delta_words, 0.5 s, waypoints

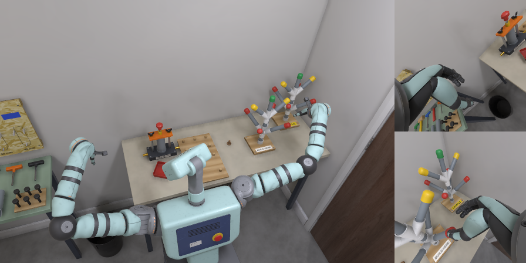R 589 1081 1191, -60 71 36, 73 31 61, 40, tips 13 13 105, 20 66 106, 5 66 105. L -432 1054 835, 0 100 0, 31 0 -95, 40, tips 12 -13 105, 20 -66 106, 5 -65 105. Base. Camera 1417, 2 72 69, 100 -3 0

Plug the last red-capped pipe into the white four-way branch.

done
